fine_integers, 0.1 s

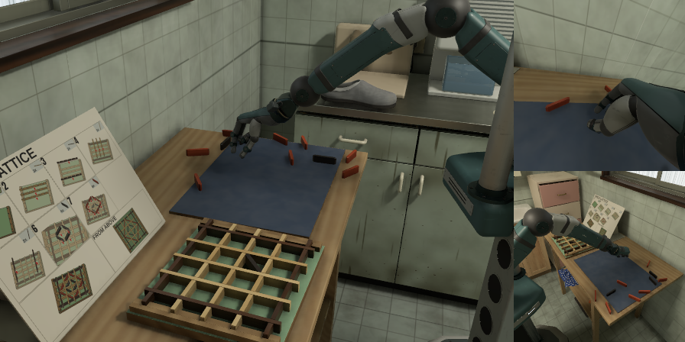R 257 693 84, -26 38 -89, 74 67 7, 7, tips 15 31 124, 16 63 126, 7 43 74. Base. Camera -999 668 662, 89 -2 -45, -1 -100 1
25728,69313,8371,-10760,-24950,-3481,749,1518,3064,12430,1551,6320,12573,653,4306,7381,0,0,0

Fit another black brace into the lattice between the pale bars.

25733,69325,8353,-10752,-24949,-3477,757,1519,2990,12457,1531,6322,12571,592,4385,7312,-5801,332,-1249
